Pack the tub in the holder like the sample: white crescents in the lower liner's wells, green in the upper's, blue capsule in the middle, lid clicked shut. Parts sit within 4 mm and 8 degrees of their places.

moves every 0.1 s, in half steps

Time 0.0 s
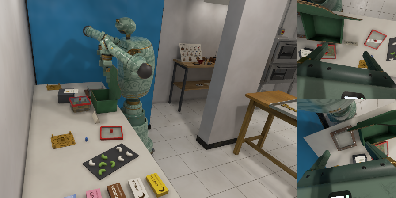C524 R419614653500600501532501405110e377557711 L443612572501600501533500405110e503583542

R500500500500500500460
R482508496499502501460
R452522492499506504460 L501498501
R425536492499508504462
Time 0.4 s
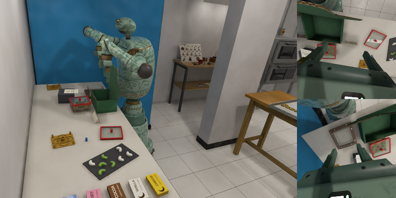C524 R412617652498600500529501404047e376558713 L443612572501600501533500405110e503583542

R408544492497510506500
R401548496499510507500
R401548502499512507500
R401548508497512509500
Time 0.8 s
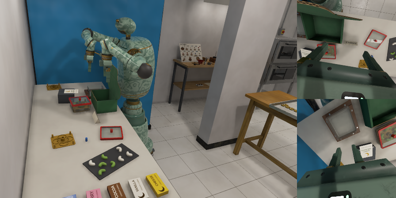C524 R391627652494600499521501402033e373563719 L443612572501600501533500405110e503583542

R400548512497510509500
R401548516497510509500
R403548520499512507500
R403550523499512507500
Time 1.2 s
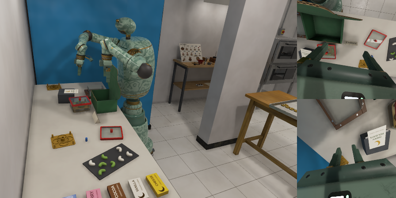C524 R372637655490599499514500401033e371569726 L443612572501600501533500405110e503583542

R403550526499510510500
R403548529499512510500
R406546529499512507500
R404548530499512507500e495542514
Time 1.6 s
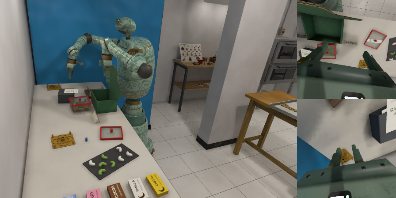C524 R351648661485599500505500400033e369575730 L443612572501600501533500405110e503583542

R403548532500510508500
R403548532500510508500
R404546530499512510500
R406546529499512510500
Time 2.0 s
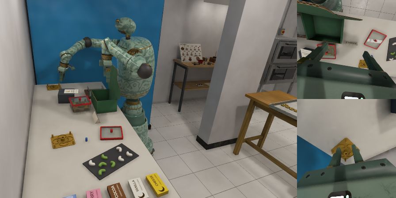C524 R328660669478598501496500400033e369584731 L443612572501600501533500405110e503584542

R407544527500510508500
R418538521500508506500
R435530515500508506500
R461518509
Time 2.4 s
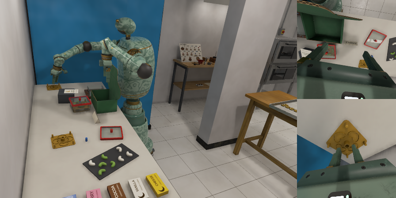C524 R313667673476597503490501400033e370592725 L443612572501600501533500405110e503584542

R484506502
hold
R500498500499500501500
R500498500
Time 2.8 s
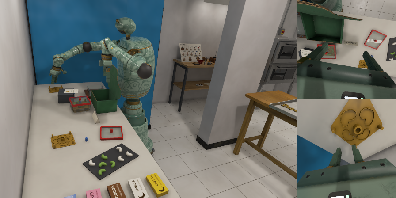C524 R310668673475597503490500401033e370593723 L443612572501600501533500405110e503584542

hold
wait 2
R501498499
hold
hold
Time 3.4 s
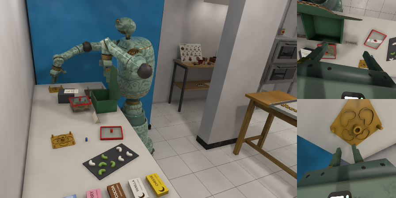C524 R310668673474597503490500401033e370593723 L443612572501600501533500405110e503584542

R503498497
R519500480
R536500460
R543502450501500501500
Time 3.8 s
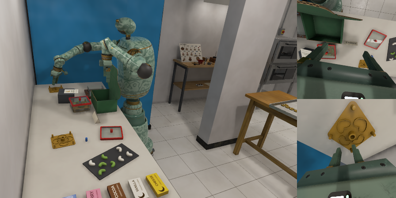C524 R315668667474597503490500401033e370593722 L443612572501600501533500405110e503584542

R541504451
R526514470
R508524491
R501526499
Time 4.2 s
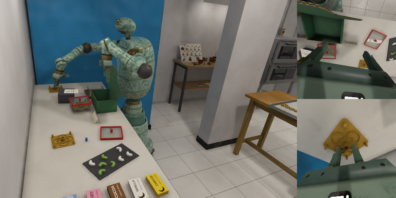C524 R320672662474596504490501401033e371594717 L443612572501600501533500405110e503584542

R500520500500500500496
R500512500
R501506501500500500496
hold
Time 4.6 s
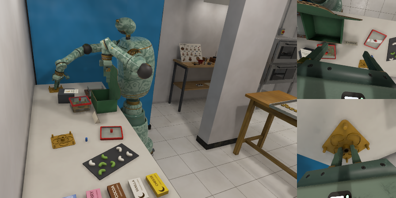C524 R320675662474596504490501401025e372596716 L443612572501600501533500405110e503584542

R501500501500500500496
hold
R500500500500500500496
hold
R501500501500500500496
hold
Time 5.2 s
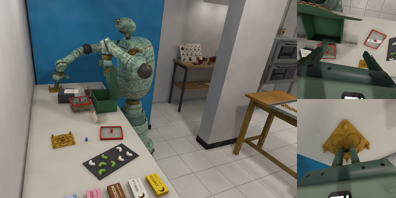C524 R320675662474596504490501401021e372596716 L443612572501600501533500405110e503584542

R500500500500500500505
hold
hold
L500500500
hold
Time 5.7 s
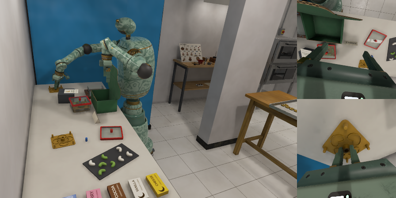C524 R320675662474596504490501401021e372596716 L443612572501600501533500405110e503584542

R501482501
R504452501500502500500
R510430501500510500500
R518428501500524500500
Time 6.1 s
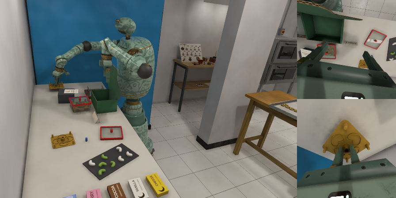C524 R321664662474596505484501401021e370590718 L443612572501600501533500405110e503584542

R530434501500534500500
R540442499500536500500
R551452499500536500500
R562466499499538499500
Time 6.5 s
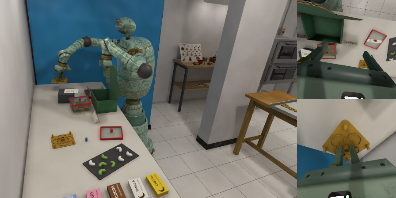C524 R331653661475596511458500409021e370581720 L443613572501600501533500405110e503584542

R568482499500538497500
R572494497501536499500
R573502496501536499500e501504496
R573502496500536500500
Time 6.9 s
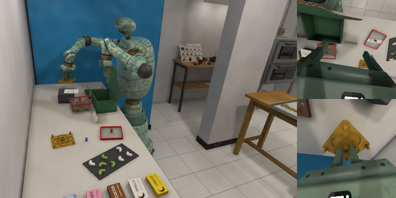C524 R346651661480596518434500425021e370579719 L443613572501600501533500405110e503584542

R572504497499536499500
R572504497499536499500
R573504496501536499500
R573504496501536499500
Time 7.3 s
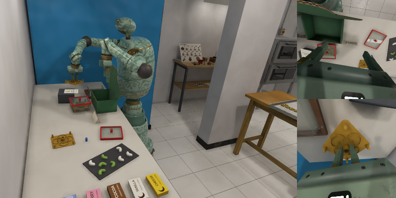C524 R362653660486596523416500445021e371580717 L443613572501600501533500405110e503584542

R573504496499536499500
R572504497499536499500
R573504496501538499500
R573504496501538499500
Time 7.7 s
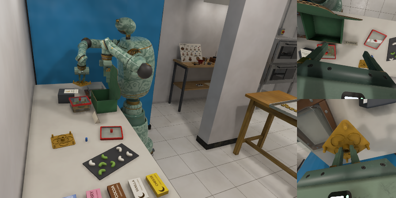C524 R376653659492596525406500467021e371583714 L443612572501600501533500405110e503584542

R573504496500536500500
R572504494500536500500
R573504496499536499500e505536486
R572504494499536499500e505540489
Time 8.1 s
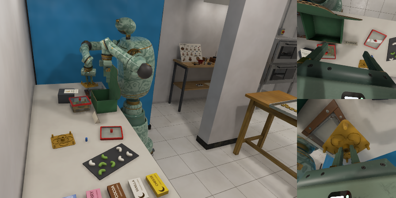C524 R392654658499596526400500494021e372589711 L443612572501600501533500405110e503584542

R569504494500536500500
R564502495500532500500
R547502498500522497500
R521500501500510497500
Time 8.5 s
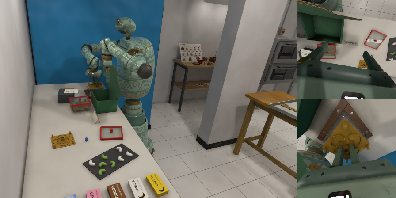C524 R405655656505596526402501518021e374595708 L443612572501600501533500405110e503584542

R504500501500502500500
R500500500
hold
R500502500
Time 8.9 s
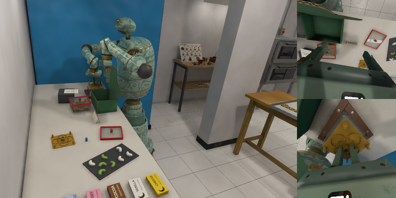C524 R405655656505597526402500518021e374596708 L443612572501600501533500405110e503584542

R499506501503500500500
R500510503
R501510501
R500508500
